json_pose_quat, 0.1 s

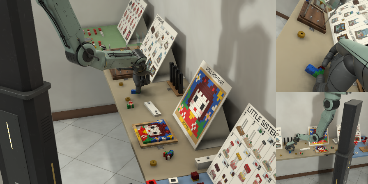R 637 -28 13, 2 1 -100, 92 39 2, 13, tips 23 33 128, 24 78 130, 8 52 86, -13 49 77. Base. Camera -1015 -1132 940, 75 51 -43, 54 -84 -5
{"arm": {"position": [0.637, -0.028, 0.013], "rotation": [0.004, 0.552, 0.834, 0.008], "gripper": 0.013, "thumb": [0.023, 0.033, 0.128], "index": [0.024, 0.078, 0.130], "middle": [0.008, 0.052, 0.086], "ring": [-0.013, 0.049, 0.077]}, "base": [0.000, 0.000, 0.000]}

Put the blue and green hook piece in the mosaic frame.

{"arm": {"position": [0.636, -0.029, 0.025], "rotation": [0.004, 0.561, 0.828, 0.008], "gripper": 0.000, "thumb": [0.023, 0.038, 0.126], "index": [0.025, 0.071, 0.128], "middle": [0.008, 0.052, 0.082], "ring": [-0.013, 0.049, 0.074]}}
